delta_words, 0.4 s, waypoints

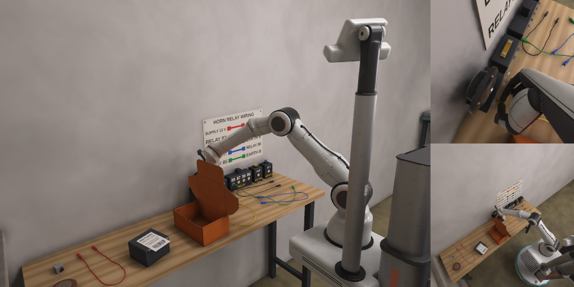R -106 722 1410, -60 79 -13, 66 57 49, 0, tips 26 53 154, 27 79 157, 9 64 88, -14 62 78, -31 60 71. Base. Camera 761, -1 28 96, 100 5 0

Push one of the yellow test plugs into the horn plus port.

R left 2 up 1 away 2 tipaway 0 open 1t503522487i502480488m500500501r499499501l501500500
